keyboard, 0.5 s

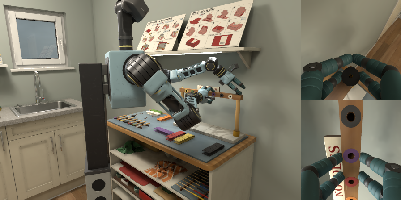R 373 221 1237, 70 -1 71, 1 100 1, 21, tips 19 -18 131, 19 19 131, -19 19 131, -19 -18 131. L 507 178 1114, 74 66 -10, -14 1 -99, 0, tips 19 8 126, 19 -5 125, -19 -20 131, -19 20 131. Base. Camera 1368, 0 20 98, 100 2 0

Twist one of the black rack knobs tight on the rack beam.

R> d1 x15 L> r1 s4 e31 z33 thumb 0 21 5 index 0 -26 7 middle 0 -28 9 ring 0 28 9
